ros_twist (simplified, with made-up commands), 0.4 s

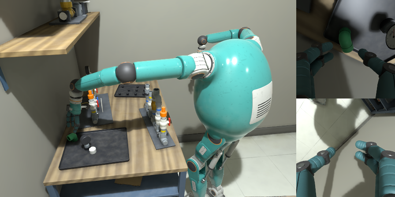R 405 -250 144, 1 0 -100, 95 31 1, 37, tips 0 -28 145, 12 26 146, -12 26 147. L 361 771 91, 0 30 -95, -100 -3 -1, 48, tips 0 33 146, 12 -32 146, -12 -32 147. Base. Camera -591 939 745, 72 -50 -49, -58 -81 -3

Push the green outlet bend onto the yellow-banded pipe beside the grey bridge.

right_twist: {linear: {x: 0.000, y: 0.000, z: 0.000}, angular: {x: 0.00, y: 0.00, z: 0.00}}
right_gripper: {position: 0.038}
right_thumb: {thumb_x: 0.000, thumb_y: 0.000, thumb_z: 0.000}
right_index: {index_x: 0.000, index_y: 0.000, index_z: 0.000}
right_middle: {middle_x: 0.000, middle_y: 0.000, middle_z: 0.000}
left_twist: {linear: {x: 0.009, y: 0.017, z: -0.058}, angular: {x: 0.01, y: 0.02, z: 0.01}}
left_gripper: {position: 0.048}
left_thumb: {thumb_x: 0.000, thumb_y: 0.000, thumb_z: 0.000}
left_index: {index_x: 0.000, index_y: 0.000, index_z: 0.000}
left_middle: {middle_x: 0.000, middle_y: 0.000, middle_z: 0.000}
cmd_vel: {linear: {x: 0.000, y: 0.000}, angular: {z: 0.000}}
